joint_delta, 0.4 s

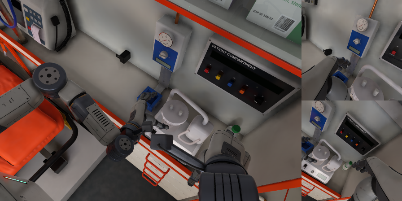R joints 133 71 -87 107 -86 98 -144, 393 -284 421, 0 0 -100, 100 0 0, 96, tips 15 -12 123, 21 106 124, 4 106 125, -13 107 122, -28 104 102. L joints 93 -3 -105 96 -151 100 -5, 516 -99 238, 72 -42 -56, -56 -82 -10, 96, tips 15 17 121, 21 -111 121, 4 -111 123, -13 -112 119, -29 -109 99. Torso joints 562. Camera 218 -222 858, 43 24 -87, 59 -80 7

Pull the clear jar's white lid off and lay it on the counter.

R499502499502499498500500 L461487516470461513499500t500501500i500500500m500500500r500500500l500500500 T501
